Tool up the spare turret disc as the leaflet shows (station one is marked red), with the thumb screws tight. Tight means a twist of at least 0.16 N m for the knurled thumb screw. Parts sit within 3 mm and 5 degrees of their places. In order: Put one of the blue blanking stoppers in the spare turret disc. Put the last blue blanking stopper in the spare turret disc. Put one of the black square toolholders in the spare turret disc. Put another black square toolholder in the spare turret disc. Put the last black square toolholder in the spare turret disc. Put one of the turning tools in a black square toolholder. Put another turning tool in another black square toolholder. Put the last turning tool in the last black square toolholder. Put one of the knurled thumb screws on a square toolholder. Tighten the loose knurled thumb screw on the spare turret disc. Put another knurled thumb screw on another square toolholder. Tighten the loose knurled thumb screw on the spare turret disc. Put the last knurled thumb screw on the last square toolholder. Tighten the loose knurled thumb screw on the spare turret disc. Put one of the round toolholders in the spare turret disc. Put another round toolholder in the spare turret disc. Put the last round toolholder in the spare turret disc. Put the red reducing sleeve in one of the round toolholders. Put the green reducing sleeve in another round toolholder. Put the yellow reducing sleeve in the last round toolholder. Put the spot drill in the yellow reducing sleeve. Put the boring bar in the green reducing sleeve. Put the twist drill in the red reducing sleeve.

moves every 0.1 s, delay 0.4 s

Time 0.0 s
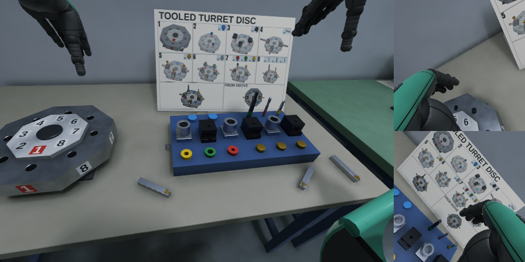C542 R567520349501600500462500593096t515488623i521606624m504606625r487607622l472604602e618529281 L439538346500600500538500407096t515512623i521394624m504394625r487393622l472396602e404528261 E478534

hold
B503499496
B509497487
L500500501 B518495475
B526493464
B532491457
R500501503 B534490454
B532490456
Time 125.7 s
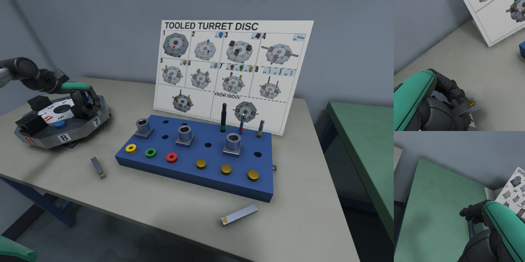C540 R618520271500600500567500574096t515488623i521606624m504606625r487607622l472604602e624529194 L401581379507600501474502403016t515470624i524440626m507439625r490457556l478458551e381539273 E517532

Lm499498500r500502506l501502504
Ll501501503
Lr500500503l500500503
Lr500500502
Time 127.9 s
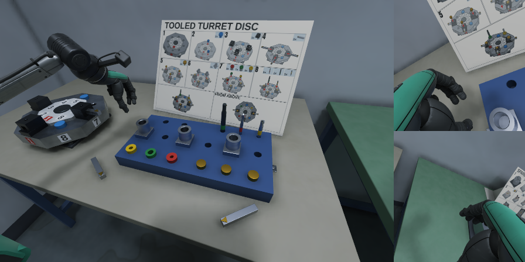C540 R618520271500600500567500574096t515488623i521606624m504606625r487607622l472604602e624529194 L447572368504600502498502400032t515477624i524430626m506430625r490460566l479461559e388547284 E517532

L549506451499492500500
L546506447499493500500e535511524
L543506445499493501500e536499525
L540506446499494501500e536479527
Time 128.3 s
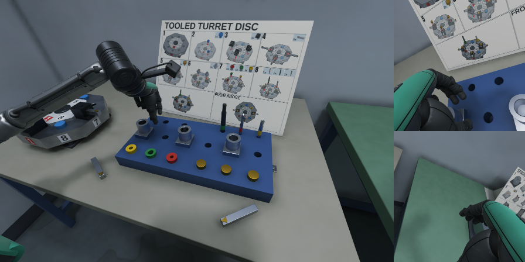C540 R618520271500600500567500574096t515488623i521606624m504606625r487607622l472604602e624529194 L470575353502600501510501401032t515477624i524430626m506430625r490460566l479461559e399554294 E517532

L539505447498494501500e538457528
L539506447498494501500e546443527
L540505446498493501500e560441522
L540508444498492502500e570451516
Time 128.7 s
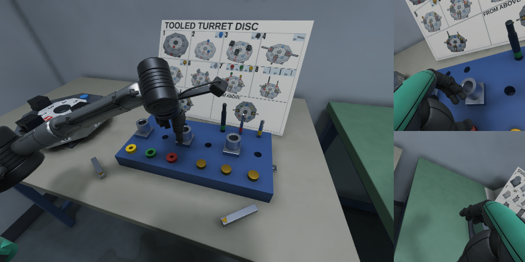C540 R618520271500600500567500574096t515488623i521606624m504606625r487607622l472604602e624529194 L489578332502600502520501402032t515477624i524430626m506430625r490460566l479461559e413553304 E517532

L539512446498492501500e575459506
L532525456498494501500e564468499
L523537468e551477494
L511539483e532487494
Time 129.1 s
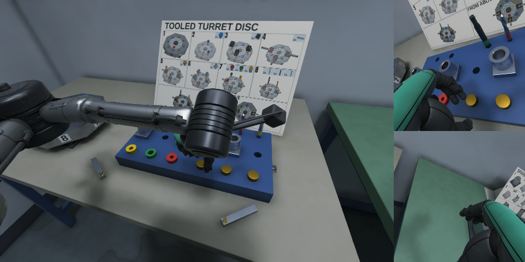C540 R618520271500600500567500574096t515488623i521606624m504606625r487607622l472604602e624529194 L505580310501600502529501404032t515477624i524430626m506430625r490460566l479461559e436532314 E517532

L503531493e516498497
L500517499
hold
hold
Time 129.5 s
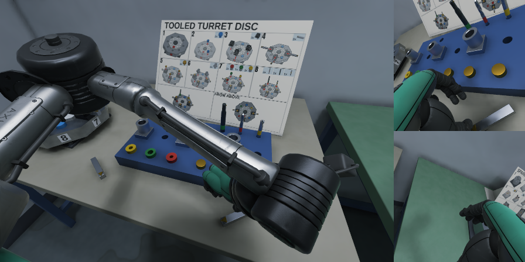C540 R618520271500600500567500574096t515488623i521606624m504606625r487607622l472604602e624529195 L517591294500600501535501406032t515477624i524430626m506430625r490460566l479461559e458522312 E517532

hold
L500501500500499500500
L499504499
L499506499
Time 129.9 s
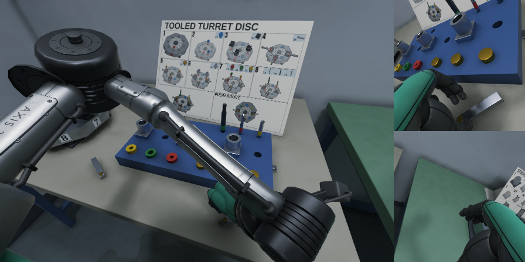C540 R618520271500600500567500574096t515488623i521606624m504606625r487607622l472604602e624529194 L517597293500600500536500407032t515477624i524430626m506430625r490460566l479461559e459523312 E517532

L499506498
L500505499
L500505499
L500506499
L499506499
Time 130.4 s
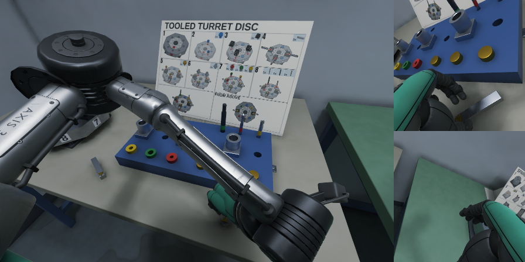C540 R618520271500600500567500574096t515488623i521606624m504606625r487607622l472604602e624529194 L517599293500600500536500407032t515477624i524430626m506430625r490460566l479461559e460524312 E517532

L499506500
L500506500
L500506500
L500506500
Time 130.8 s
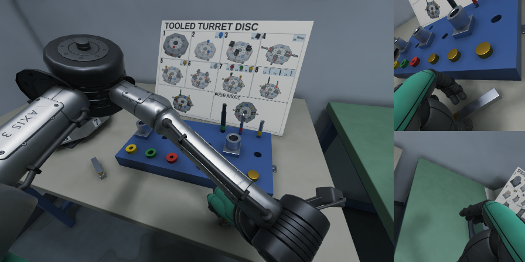C540 R618520271500600500567500574096t515488623i521606624m504606625r487607622l472604602e624529194 L517601292500600500536500407032t515477624i524430626m506430625r490460566l479461559e461526312 E517532

L500506500
L500506500
L500500500
Li500500499
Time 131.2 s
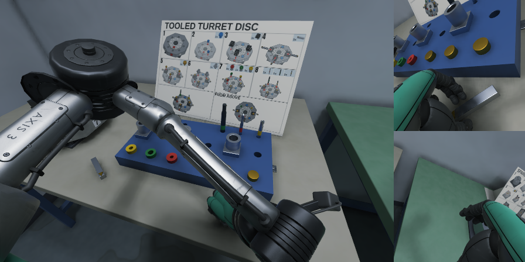C540 R618520271500600500567500574096t515488623i521606624m504606625r487607622l472604602e624529194 L517604292500600500536500407032t515477624i524430626m506430625r490460566l479461559e461527313 E517532

hold
hold
hold
Li500500501
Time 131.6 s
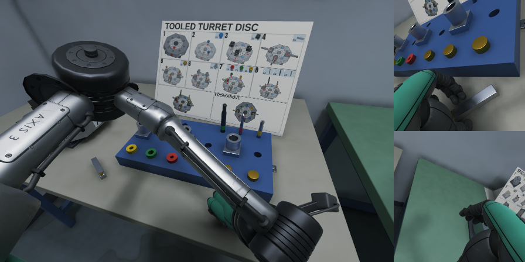C540 R618520271500600500567500574096t515488623i521606624m504606625r487607622l472604602e624529195 L517604292500600500536500407033t515477624i524430626m506430625r490460566l479461559e461527313 E517532

Lt500495500i500503501m500505500
Li500504500
Lt500495500i500506500m500505500
Lt500495500i500506500m500505500
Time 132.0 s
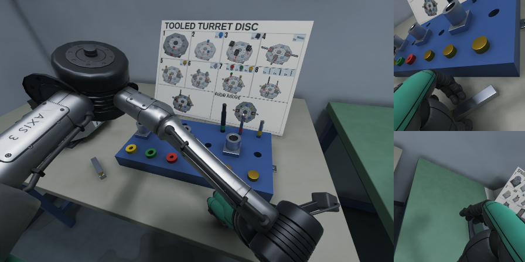C540 R618520271500600500567500574096t515488623i521606624m504606625r487607622l472604602e624529194 L517604292500600500536500407032t515477624i524430625m506430625r490460566l479461559e461527313 E517532

Lt500495500i500505500m500505500
Lt500495500i500506500m500505500
Lt500495500i500506500m500505500
Lt500495500i500506500m500501500
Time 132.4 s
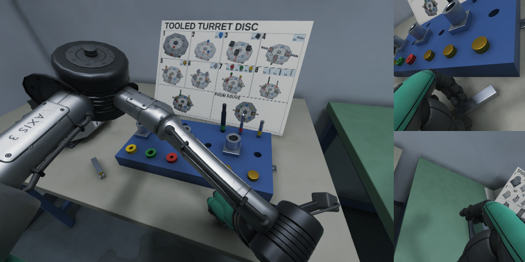C540 R618520271500600500567500574096t515488623i521606624m504606625r487607622l472604602e624529194 L517604292500600500536500407023t515473625i524434626m506435625r490460566l479461559e461527313 E517532

Lt500498499i500502499m500501499
Lt501488496i499505497m500505497r500500499l500500499
Lt502479492i498510496m500509496r500500497l501500497
Lt502473489i497513495m499511495
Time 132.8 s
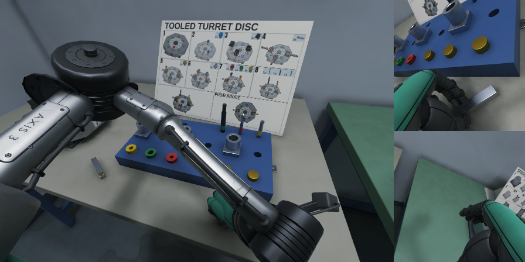C540 R618520271500600500567500574096t515488623i521606624m504606625r487607622l472604602e624529194 L517604292500600500536500407014t515469625i524441626m506440626r490460566l479461559e461527313 E517532

L500496500t502475490m499511495r500500497
L500489500r500500497l501499498
L498478501l501500498e493486499
L495465503r500500497l500500498e487473497
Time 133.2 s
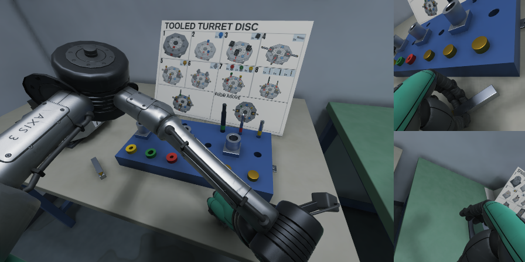C540 R618520271500600500567500574096t515488623i521606624m504606625r487607622l472604602e624529194 L517604292500600500536500407011t515467624i524441625m507441625r490460564l479461557e461527313 E517532

L483459510500498500500r500500497l500500498
L465463520500494500500
L449474529500492500500r500499497l500499498
L441485534500491500500
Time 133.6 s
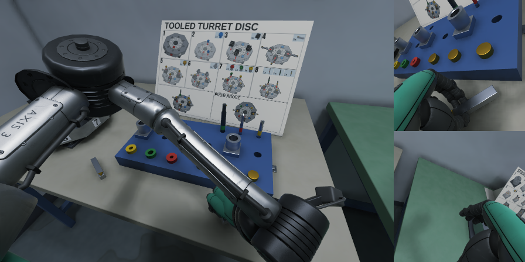C540 R618520271500600500567500574096t515488623i521606624m504606625r487607622l472604602e624529194 L516597293500600500536500407011t515466624i523441625m506441625r490460561l479461555e458522312 E517532

L439491536501491500500e423499483
L439492536501491500500r500499499l500499499e424504475
L440492535501491500500e428508468
L439492536501491500500
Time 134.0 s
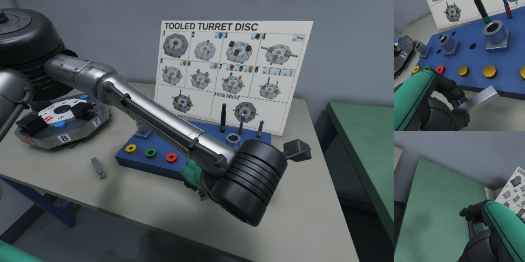C540 R618520271500600500567500574096t515488623i521606624m504606625r487607622l472604602e624529194 L498585303501600500545499411011t515466624i523441625m506441625r490460557l479460552e434517310 E517532

L439493536501491500500r499498499
L438492536501491501500
L437492534501490501500
L436492532501490501500
